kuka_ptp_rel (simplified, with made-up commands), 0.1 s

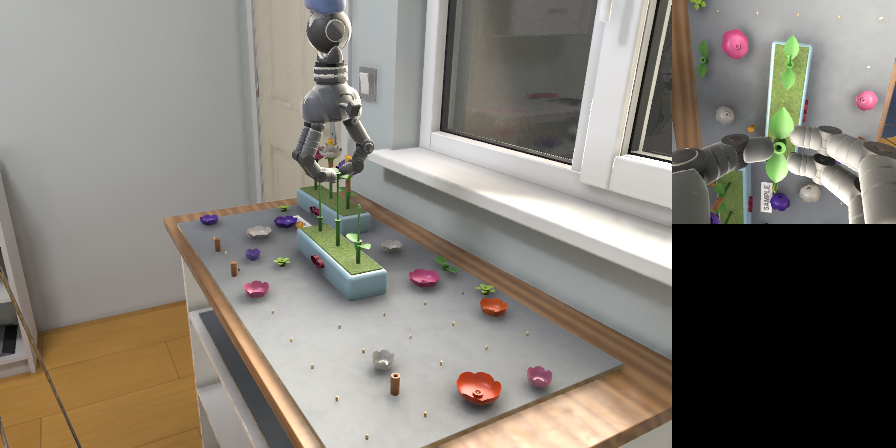R joints 107 28 -116 111 -67 4 -8, 717 -88 202, 5 2 -100, -100 2 -5, 13, tips 0 -21 159, 15 15 160, -15 14 161. Torso joints 800. Base. Camera 261 -943 469, 44 83 -35, 88 -47 0

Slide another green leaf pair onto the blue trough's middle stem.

PTP_REL {A1 -0.91, A2 -0.12, A3 -0.26, A4 -0.33, A5 0.40, A6 -0.84, A7 -0.23}
GRIP(0.0)
